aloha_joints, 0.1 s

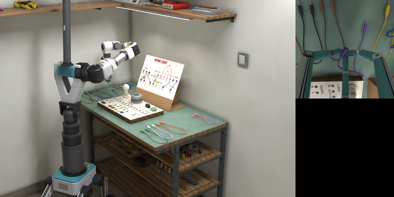R joints 112 21 -106 80 -73 83 -63, 583 2 944, 1 0 -100, 49 -87 1, 8, tips 0 -13 199, 5 7 197, -7 6 197. Torso joints 283. Base. Camera -2214 -1567 1935, 86 37 -34, 40 -92 0
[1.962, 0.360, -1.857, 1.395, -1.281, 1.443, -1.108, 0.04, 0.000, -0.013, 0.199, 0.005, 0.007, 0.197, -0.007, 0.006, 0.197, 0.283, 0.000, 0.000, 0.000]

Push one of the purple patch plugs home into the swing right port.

[2.044, 0.395, -1.848, 1.571, -1.224, 1.452, -0.700, 0.00, 0.000, -0.003, 0.196, 0.000, 0.000, 0.194, -0.002, 0.001, 0.195, 0.283, 0.000, 0.000, 0.000]
